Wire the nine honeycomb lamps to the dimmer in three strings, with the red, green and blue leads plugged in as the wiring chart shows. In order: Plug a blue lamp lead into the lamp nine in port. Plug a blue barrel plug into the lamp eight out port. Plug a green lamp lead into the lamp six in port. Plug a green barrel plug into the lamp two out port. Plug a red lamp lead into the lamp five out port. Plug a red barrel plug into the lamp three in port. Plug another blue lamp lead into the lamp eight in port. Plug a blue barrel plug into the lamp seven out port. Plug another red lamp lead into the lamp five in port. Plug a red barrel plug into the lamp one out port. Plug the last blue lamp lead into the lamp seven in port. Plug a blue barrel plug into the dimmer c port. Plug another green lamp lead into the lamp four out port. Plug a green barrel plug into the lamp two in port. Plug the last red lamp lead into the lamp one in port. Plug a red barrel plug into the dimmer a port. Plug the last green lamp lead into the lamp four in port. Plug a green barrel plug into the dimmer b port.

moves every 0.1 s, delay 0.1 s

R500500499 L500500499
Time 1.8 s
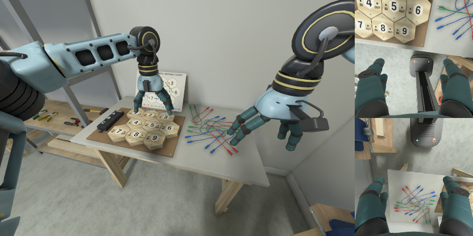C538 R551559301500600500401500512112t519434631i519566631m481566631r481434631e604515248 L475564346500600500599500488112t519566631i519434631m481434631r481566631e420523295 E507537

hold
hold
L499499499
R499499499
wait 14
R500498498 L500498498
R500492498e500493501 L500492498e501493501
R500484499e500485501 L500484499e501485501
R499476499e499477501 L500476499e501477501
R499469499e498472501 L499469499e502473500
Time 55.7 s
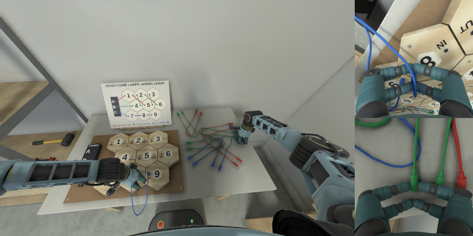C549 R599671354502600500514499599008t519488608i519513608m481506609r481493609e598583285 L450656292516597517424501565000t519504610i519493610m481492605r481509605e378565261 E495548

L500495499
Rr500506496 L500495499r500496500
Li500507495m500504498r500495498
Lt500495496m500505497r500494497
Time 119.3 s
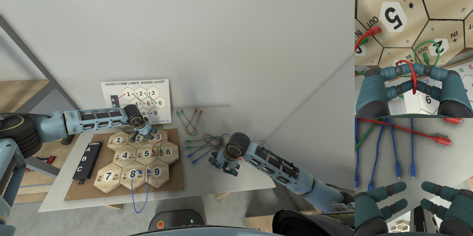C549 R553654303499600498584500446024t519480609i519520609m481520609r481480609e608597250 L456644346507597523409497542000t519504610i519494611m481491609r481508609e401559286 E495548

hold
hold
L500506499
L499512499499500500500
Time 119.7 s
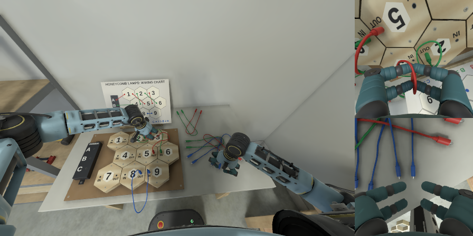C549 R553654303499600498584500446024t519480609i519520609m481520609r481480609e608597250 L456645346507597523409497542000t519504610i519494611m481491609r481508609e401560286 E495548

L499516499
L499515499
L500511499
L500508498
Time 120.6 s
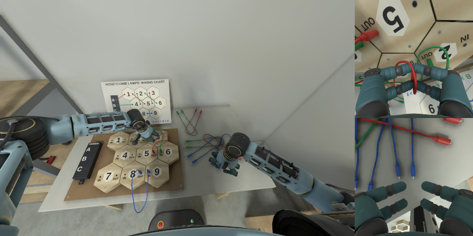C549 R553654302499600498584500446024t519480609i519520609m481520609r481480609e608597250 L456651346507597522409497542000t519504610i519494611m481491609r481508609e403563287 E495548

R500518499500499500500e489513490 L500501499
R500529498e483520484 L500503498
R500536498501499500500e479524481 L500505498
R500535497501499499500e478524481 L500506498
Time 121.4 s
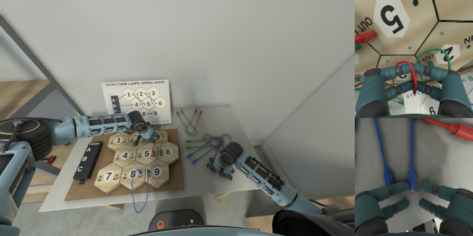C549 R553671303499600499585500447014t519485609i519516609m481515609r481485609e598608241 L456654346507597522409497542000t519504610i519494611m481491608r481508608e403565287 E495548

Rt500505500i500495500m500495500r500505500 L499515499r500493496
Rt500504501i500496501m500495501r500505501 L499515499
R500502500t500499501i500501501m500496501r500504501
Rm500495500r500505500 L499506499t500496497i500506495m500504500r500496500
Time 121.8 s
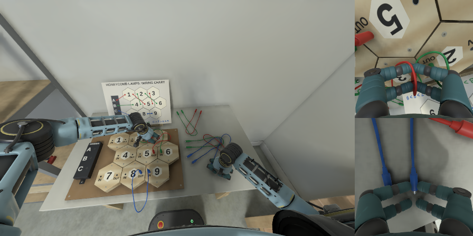C549 R553671303500600499585500447008t519489609i519513609m481510609r481490609e597609242 L456656347508597523409497542000t519504610i519494611m481492606r481508606e404566288 E495548

Rm500495500r500505500 L499502498
Rt500501500i500499500m500500499r500500499
Rt500503499i500496498m500499498r500501498 L500502499i500507495m500504499r500495499
Rt500504498i500493497m500496496r500504496 Lt500495496i500508494m500505498
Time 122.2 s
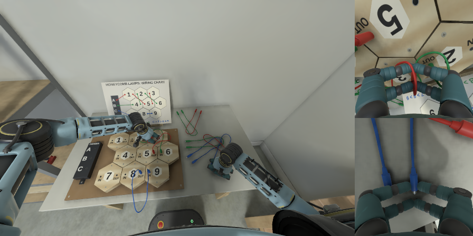C549 R553671303500600499585500447007t519489608i519513608m481507608r481493608e597609241 L456656346508597522409497542000t519504610i519493611m481491607r481509608e404566288 E495548

Rt500504498i500493497m500495496r500505496 Li500509494m500506498r500494498
Rm500495497r500505497 Li500509493m500506497r500493497
Lt500494496i500510493m500507497
Lt500494495
hold
L500501499
L500498499
L500496499
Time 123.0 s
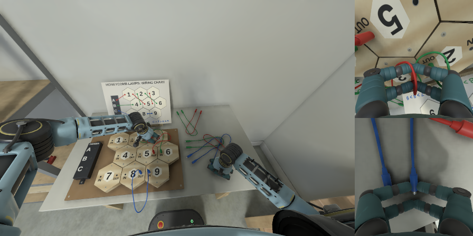C549 R553671303500600499585500447006t519489608i519512608m481506607r481494607e597609241 L456655346507597522409497542000t519504610i519493610m481492608r481509608e404565287 E495548

Lm500507496
hold
Lr500492495
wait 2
R500499499t500506496i500490494m500493494r500507494 L500500499t500496496i500508493m500506495r500494495
R500495500t500507495i500488492m500491492r500509492 Lt500504499i500500497m500499498r500501498
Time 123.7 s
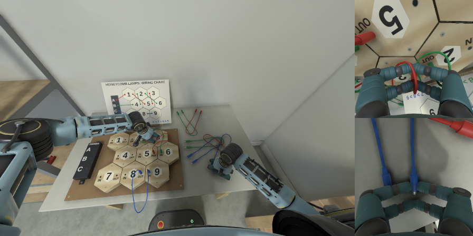C549 R553671302500600499585500447006t519490608i519512608m481506607r481494607e597609240 L456655346507597522409497542000t519504610i519493610m481491609r481508609e404565287 E495548

R500488500m500490492r500510492 Lt500512499i500490498m500491499r500509499
R500480500t500507495r500509493 Lt500514500i500487499m500489500r500511500
R500469499m500491493 L500499499t500511500r500510500
R500458499500498501500 L500497499r500505500
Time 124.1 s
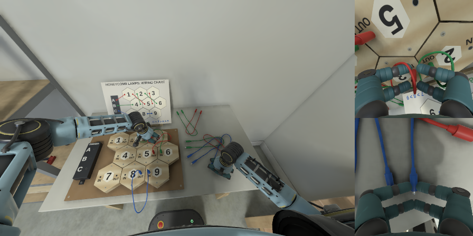C549 R553667302500600499585500447005t519490608i519511608m481505606r481495606e598608240 L456655346507597522409497542016t519516609i519484609m481483609r481517609e404565287 E495548

R502447501502488507500 L500493499r500502500
R504439503505476513500 L499487499t500501500
R507435506507468517500 L499475499
R509433510509466518500e528470500 L500462498500502500500
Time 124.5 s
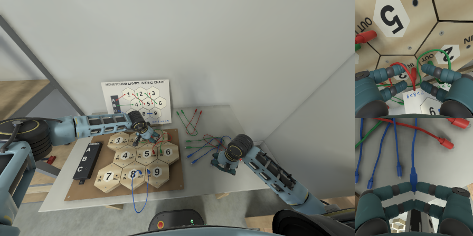C549 R554649303490600502592509461005t519490608i519511608m481505606r481495606e605602240 L456652346507597522409497542023t519520609i519480609m481480609r481520609e403563286 E495548

R510433513511466518500 L503447493499512500500
R511434516513467517500 L505437486498523501500t500506501i500494501m500495501r500505501
R512435518514469516500 L510433476497532501500t500508504i500490504m500492504r500508504
R513436520515470515500 L515434467497536501500t500507503i500492503m500493503
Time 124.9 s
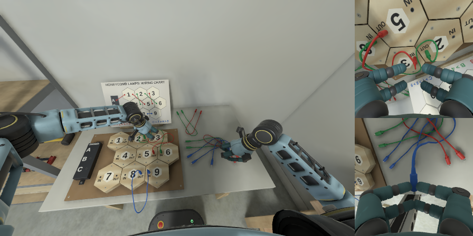C549 R557628308469595506595531501005t519490608i519511608m481505606r481495606e611595241 L457635343510598520417497555029t519523610i519478609m481478610r481522609e397555284 E495548

R514436522516472515500 L522440459497538500500i500496502e489474490
R514436523518473515500 L528446454497539500500e494476493
R515437523519473514500e507486521 L536453453498542499500r500501500
R515437524521474514500e510479521 L542460455499543498500
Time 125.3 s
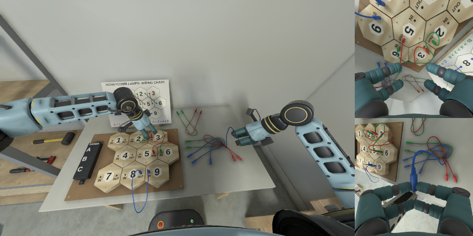C549 R561606316451587510583542537005t519490608i519511608m481505606r481495606e613591247 L465615330516598512448498585039t519528612i519472612m481473612r481528613e394546281 E495548

R516437524522475514500e509478522 L539473467499538497500
R516437524523476514500 L532485480499530497500
R515438524525477513500 L520494491499518498500
R514438524526478513500 L510498496
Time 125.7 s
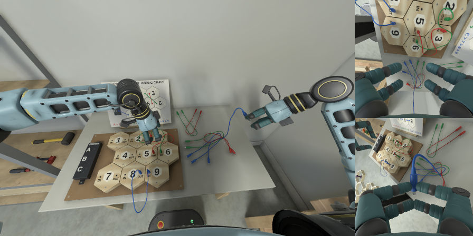C549 R565588323437577513564541565005t519490608i519511608m481505606r481495606e615586252 L476606320521598504483499599039t519528612i519472612m481472612r481528612e397544283 E495548

R514437524529479513500 L502499498500503499500
R513437522531479514500e500479525
R513436521534479514500e498480525 L499499498
R512436519537480515500
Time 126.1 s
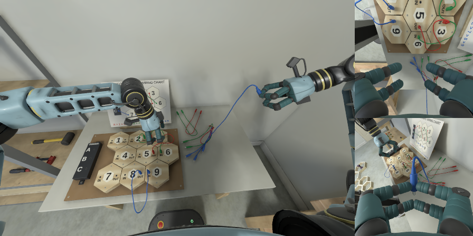C549 R570567331423561517539524589005t519490608i519511608m481505606r481495606e615580261 L479606319522597502491500600039t519528612i519472612m481472612r481528612e399544284 E495548

R511436515542481515500
R506439511544483515500
R497452505533488512500
R487468500519494507500
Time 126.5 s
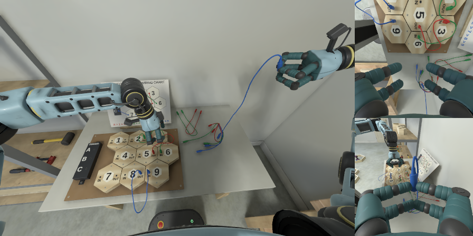C549 R574544338409535521514480597005t519490607i519511608m481505606r481495606e611576272 L479606319522597502491500600039t519528612i519472612m481472612r481528612e398544284 E495548

R476481495
R467486492
R457487489
R449488488
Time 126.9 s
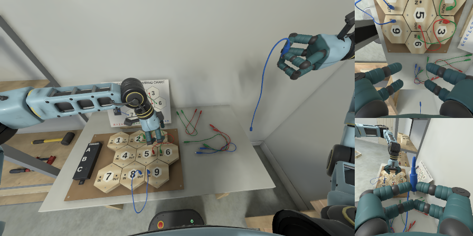C549 R568537337407530521512470595005t519490607i519511608m481505606r481495606e609576274 L479606319522597502491500600039t519528612i519472612m481472612r481528612e398544284 E495548

R444488487
R442488486
R442487486
R442487486
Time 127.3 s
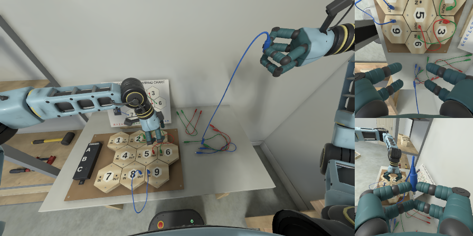C549 R550533334407530521512470595005t519490607i519511608m481505606r481495606e607578277 L479606319522597502491500600039t519528612i519472612m481472612r481528612e399544284 E495548

R442488486
R442488486
R447488487
R455488489
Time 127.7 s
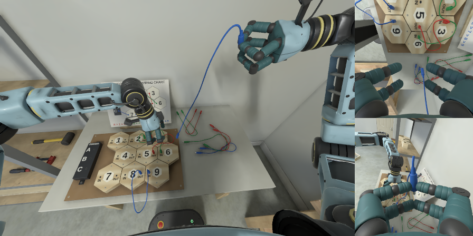C549 R529528329407530521512470595005t519490607i519511608m481505606r481495606e603575284 L479606319522597502491500600039t519528612i519472612m481472612r481528612e399544284 E495548

R465487491
R474488493
R484492495
hold
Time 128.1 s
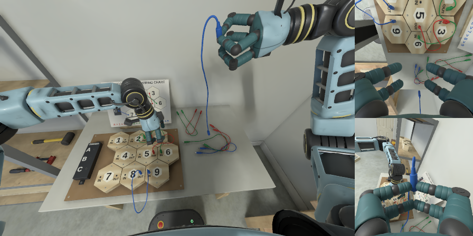C549 R518524327407530521512470595005t519490607i519511608m481505606r481495606e599572288 L479606319522597502491500600039t519528612i519472612m481472612r481528612e399544284 E495548

R497498498
hold
hold
hold
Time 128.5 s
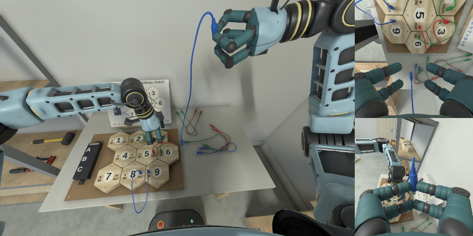C549 R516524327407529521512470595005t519490607i519511608m481505606r481495606e599572289 L479606319522597502491500600039t519528612i519472612m481472612r481528612e399544284 E495548

hold
hold
hold
hold
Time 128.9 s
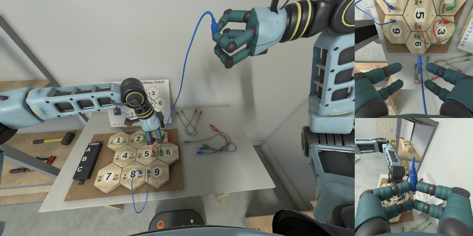C549 R516524327407529521512470595005t519490607i519511608m481505606r481495606e599572289 L479606319522597502491500600039t519528612i519472612m481472612r481528612e399544284 E495548

hold
hold
hold
hold
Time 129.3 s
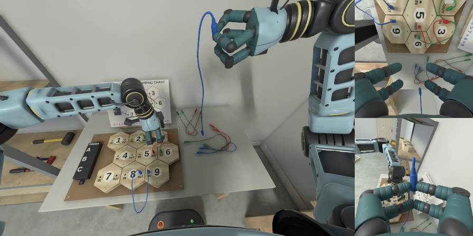C549 R516524327407529521512470595005t519490607i519511608m481505606r481495606e599572289 L479606319522597502491500600039t519528612i519472612m481472612r481528612e399544284 E495548

hold
hold
hold
hold
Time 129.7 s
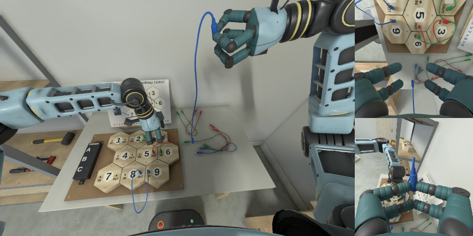C549 R516524327407529521512470595005t519490607i519511608m481505606r481495606e599572289 L479606319522597502491500600039t519528612i519472612m481472612r481528612e399544284 E495548

hold
hold
hold
hold
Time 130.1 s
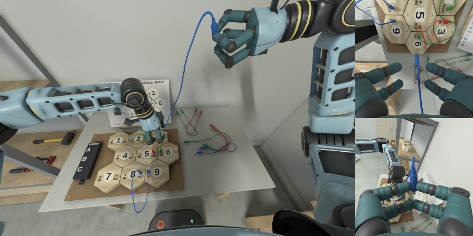C549 R516524327407529521512470595005t519490607i519511608m481505606r481495606e599572289 L479606319522597502491500600039t519528612i519472612m481472612r481528612e399544284 E495548

hold
hold
hold
hold
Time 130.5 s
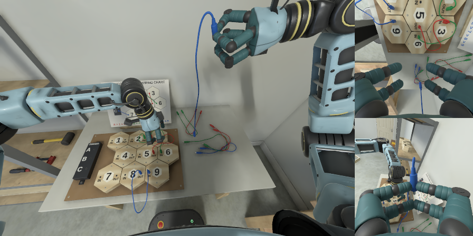C549 R516524327407529521512470595005t519490607i519511608m481505606r481495606e599572289 L479606319522597502491500600039t519528612i519472612m481472612r481528612e399544284 E495548

hold
hold
hold
hold
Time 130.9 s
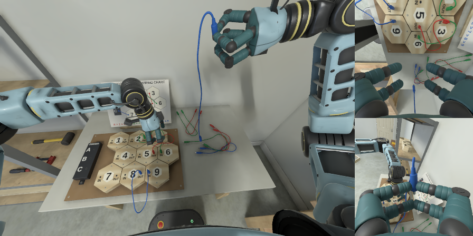C549 R516524327407529521512470595005t519490607i519511608m481505606r481495606e599572289 L479606319522597502491500600039t519528612i519472612m481472612r481528612e399544284 E495548

R498499498
R494499497
R485499496
R477500496
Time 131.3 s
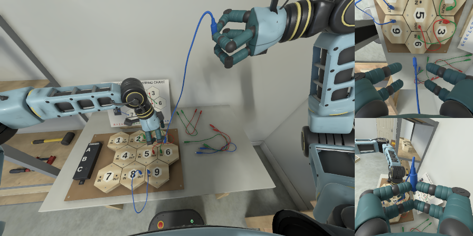C549 R515524326407529521512470595005t519490607i519511608m481505606r481495606e598572289 L479606319522597502491500600039t519528612i519472612m481472612r481528612e399544284 E495548

R481500500
R494499504
R519499506
R538500506
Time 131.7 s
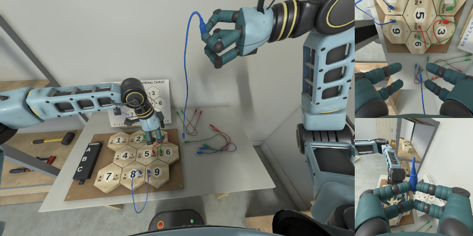C549 R511524327407530521512470595005t519490607i519511608m481505606r481495606e597571291 L479606319523597502491500600039t519528612i519472612m481472612r481528612e399544284 E495548

R539500501
R527500496
R504499493
R486499493
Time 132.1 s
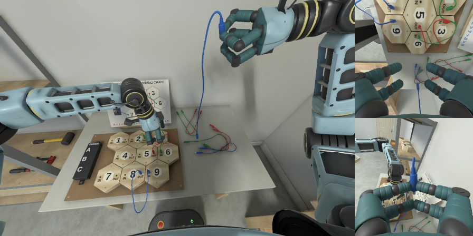C549 R522524328407529521512470595005t519490607i519511608m481505606r481495606e600573287 L479606319522597502491500600039t519528612i519472612m481472612r481528612e398544284 E495548

R480499495
R484499497
R491499498
hold
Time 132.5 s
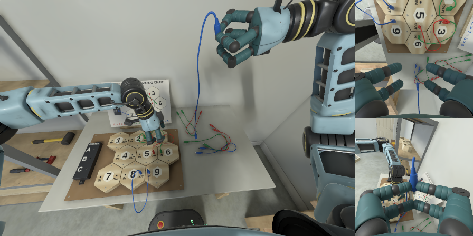C549 R517524327407530521512470595005t519490607i519511608m481505606r481495606e599572288 L479606319523597502491500600039t519528612i519472612m481472612r481528612e399544284 E495548

hold
hold
hold
hold
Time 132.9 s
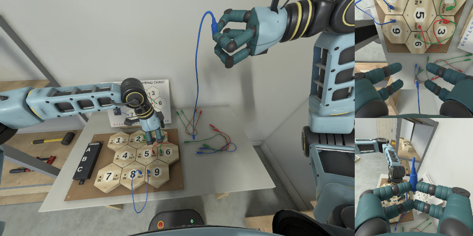C549 R516524327407529521512470595005t519490607i519511608m481505606r481495606e599572289 L479606319522597502491500600039t519528612i519472612m481472612r481528612e399544284 E495548

hold
hold
hold
hold
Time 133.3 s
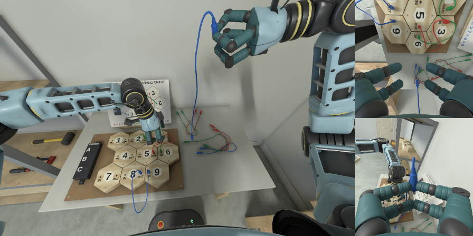C549 R516524327407529521512470595005t519490607i519511608m481505606r481495606e599572289 L479606319522597502491500600039t519528612i519472612m481472612r481528612e399544284 E495548

hold
hold
hold
hold
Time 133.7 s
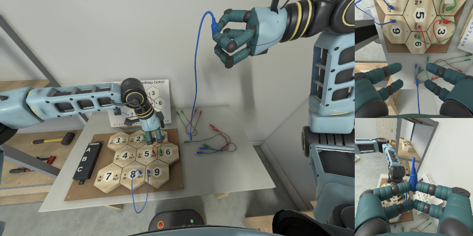C549 R516524327407529521512470595005t519490607i519511608m481505606r481495606e599572289 L479606319522597502491500600039t519528612i519472612m481472612r481528612e399544284 E495548

hold
hold
hold
hold
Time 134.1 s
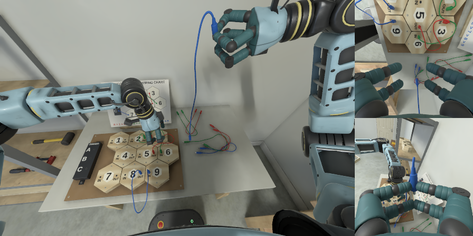C549 R516524327407529521512470595005t519490607i519511608m481505606r481495606e599572289 L479606319522597502491500600039t519528612i519472612m481472612r481528612e399544284 E495548

hold
hold
hold
hold
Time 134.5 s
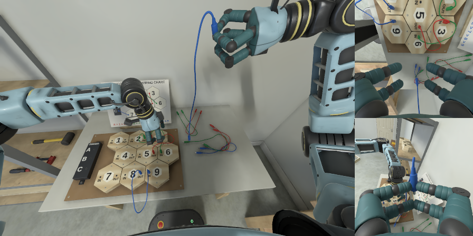C549 R516524327407529521512470595005t519490607i519511608m481505606r481495606e599572289 L479606319522597502491500600039t519528612i519472612m481472612r481528612e399544284 E495548

R501500498 L506504500t500494497i500506497m500505497r500495497
R504500498 L513510501t500498499i500502499m500502499r500498499
R507500499 L525519503t500496498i500507497m500507497r500493497
R508500500 L535526504i500502498m500502498r500498498
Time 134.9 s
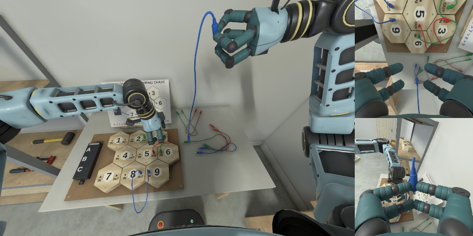C549 R517524327407530521512470595005t519490607i519511608m481505606r481495606e599572288 L481607320522597502491500600033t519524610i519475611m481475611r481525611e400545285 E495548

R508500500 L540530505i500502499
R506500499 L541530505t500498499i500503499m500503499r500497499
L534525504t500495497i500508496m500508496r500491496
R501499498 L526519502t500498499i500503499m500503499r500497499
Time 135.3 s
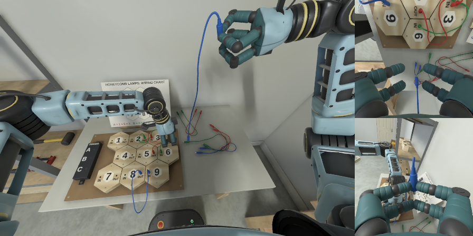C549 R520524327407529521512470595005t519490607i519511608m481505606r481495606e600573287 L495617322522598501491501600027t519522609i519479609m481479609r481522609e414550293 E495548

L516512501t500495498i500507497m500506497r500494497
L509507500t500501501i500497502m500498502r500502502
Li500497502
hold
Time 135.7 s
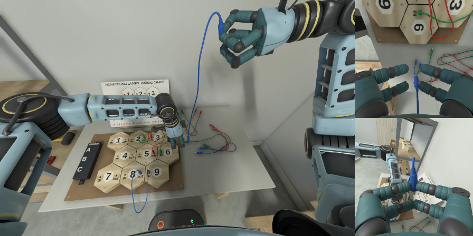C549 R520524327407529521512470595005t519490607i519511608m481505606r481495606e600573287 L500622323522598502491500600018t519518607i519484607m481483607r481517607e418552294 E495548

Lr500502501
hold
hold
hold
hold
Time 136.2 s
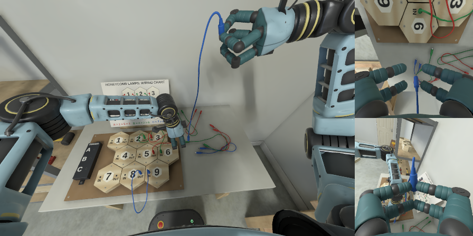C549 R520524327407529521512470595005t519490607i519511608m481505606r481495606e600573287 L501622323522597502491500600024t519520609i519480609m481480609r481520609e419552294 E495548

R498499498
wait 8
L503501501498500498500
L508502504496500496500
L513502505496500496500
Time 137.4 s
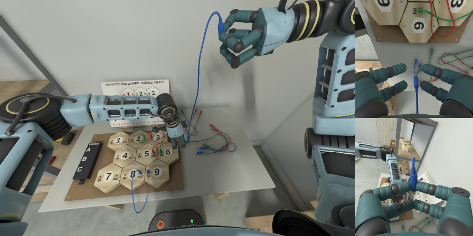C549 R520524327407529521512470595005t519490607i519511608m481505606r481495606e600573287 L501622323523597501491501600024t519520609i519480609m481480609r481520609e419552294 E495548

L515502504498500497500t500496500i500505500m500505500r500495500
L514500502
L511500501t500495500i500505500m500505500r500495500
Lt500496500i500505500m500505500r500495500
